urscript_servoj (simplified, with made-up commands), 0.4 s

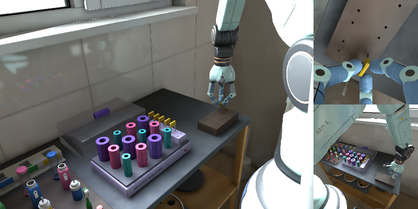R joints 38 41 102 6 33 -45, 367 -314 829, -4 0 -100, 100 4 -4, 12, tips 0 -14 147, 12 7 146, -12 7 146. Torso joints 283. Base. Camera -95 445 1272, 66 -60 -46, -69 -72 -5
servoj([0.6620, 0.7150, 1.7872, 0.1028, 0.5703, -0.7838])
rq_move(233)
set_thumb([0.000, -0.014, 0.147])
set_index([0.012, 0.007, 0.146])
set_middle([-0.012, 0.007, 0.146])
set_torso([0.283])
set_base([0.000, 0.000, 0.0000])

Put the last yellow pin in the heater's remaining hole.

servoj([0.6615, 0.7193, 1.7871, 0.1035, 0.5648, -0.7844])
rq_move(245)
set_thumb([0.000, -0.013, 0.147])
set_index([0.007, 0.004, 0.147])
set_middle([-0.012, 0.007, 0.147])
